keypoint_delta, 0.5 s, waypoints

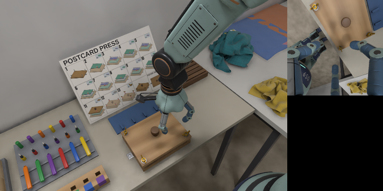R 42 584 406, 0 100 0, 48 0 88, 74, tips 0 -45 147, 39 23 147, -39 23 146. Base. Camera 1559, -6 75 66, 100 8 0

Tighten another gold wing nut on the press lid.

done
